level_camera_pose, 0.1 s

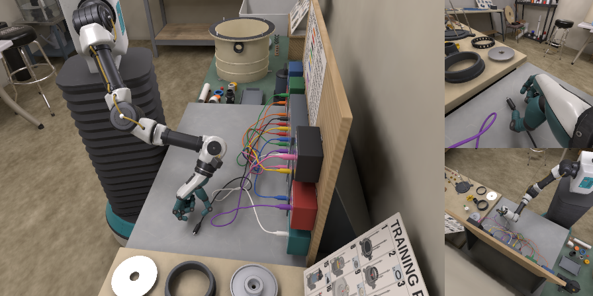R -121 760 581, 15 84 -51, -96 0 -28, 26, tips 15 18 110, 16 75 110, 6 44 73, -10 40 65, -21 39 59. Base. Camera 1583, -3 64 77, 100 5 0
R470690395515584449404500472026t500500500i500500500m500500500r500500500l500500500 B500500500

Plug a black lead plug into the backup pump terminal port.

R471693392515584448404500473024t500500499i500500499m501500500r499500500l500500501
